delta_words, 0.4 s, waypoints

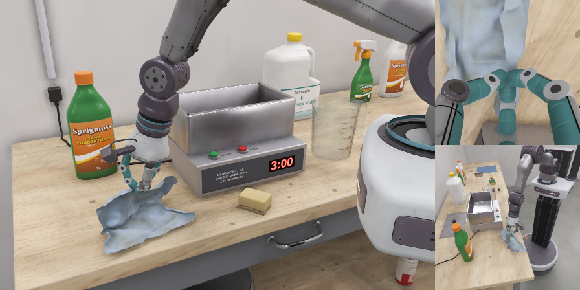R -150 374 666, -29 95 11, -32 -20 93, 0, tips 0 -6 121, 5 3 120, -3 2 120. Camera 461, 0 40 92, 100 1 0

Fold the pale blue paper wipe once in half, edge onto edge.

R right 12 down 21 near 27 tipaway 2 tipleft 7 open 8t500512493i484491488m515492489
